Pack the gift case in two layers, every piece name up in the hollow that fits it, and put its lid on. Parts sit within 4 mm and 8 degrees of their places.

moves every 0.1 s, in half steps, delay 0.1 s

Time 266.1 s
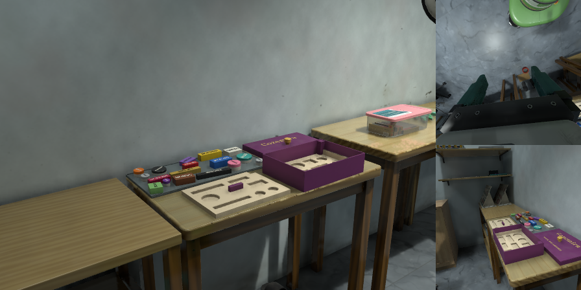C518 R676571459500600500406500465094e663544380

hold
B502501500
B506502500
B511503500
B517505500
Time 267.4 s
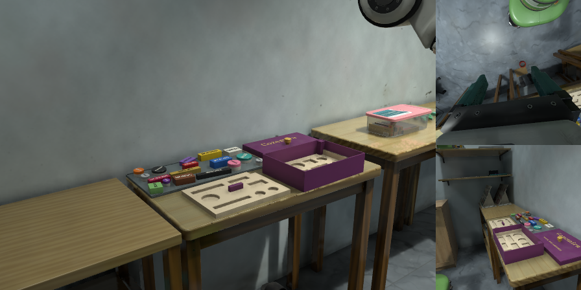C518 R656571484500600500407500465094e644544403

B547515500
B547515499
B546515499
B545514500
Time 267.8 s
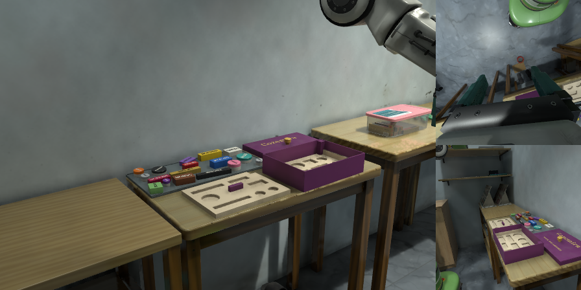C518 R643571501500600500406500465094e631544420

B543514500
B539513500
B536512500
B532510500
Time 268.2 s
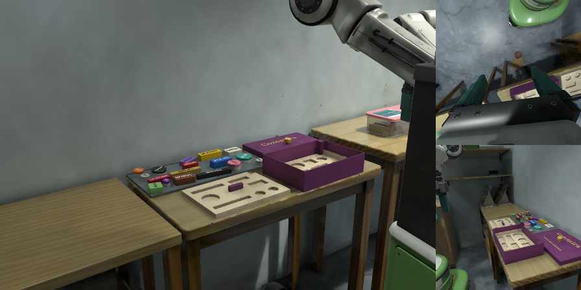C518 R630571516500600500406500465094e618544435

B527508500
B522507500
B517506500
B511504500
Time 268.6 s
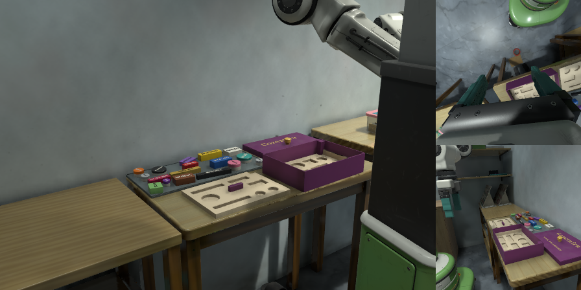C518 R623571525500600500406500465094e611544445

B505502500
hold
hold
hold
hold
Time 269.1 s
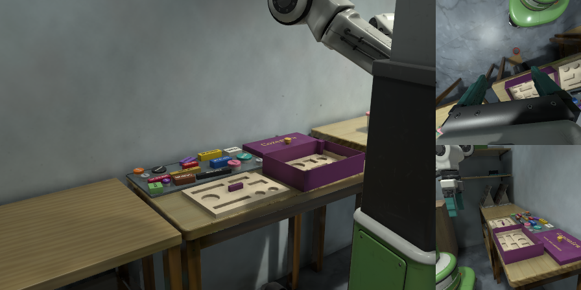C518 R622571527500600500406500465094e608544448

R501500504
R501502509503500499500
R504504514506502500500e493516508
R504506518507502498500e492522512
R504506525509502499500e492524516
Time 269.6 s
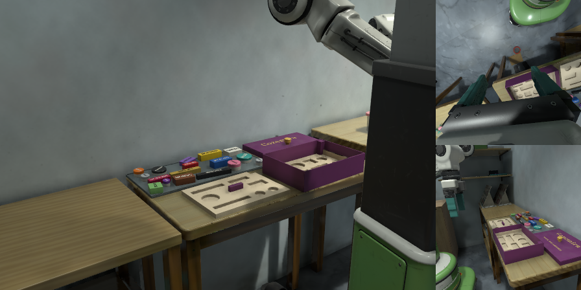C518 R622572529500600502406501465094e608545449

R504508531511502498500e489528520
R505508535511502498500e488532523
R505510540513504498500e486536529
R506512544515504499500e481540531
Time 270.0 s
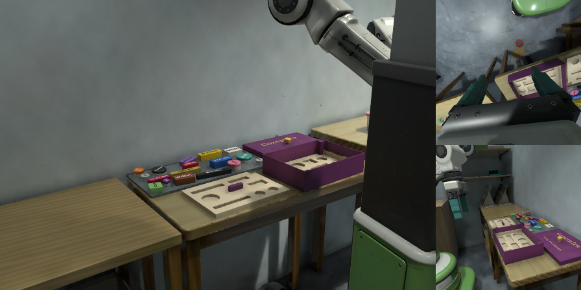C518 R623573535502600509406505467094e606551453

R505512546516504497500e478544535
R506512551516506497500e474546540
R505514554518506498500e469548542
R502516556518508496500e464550545
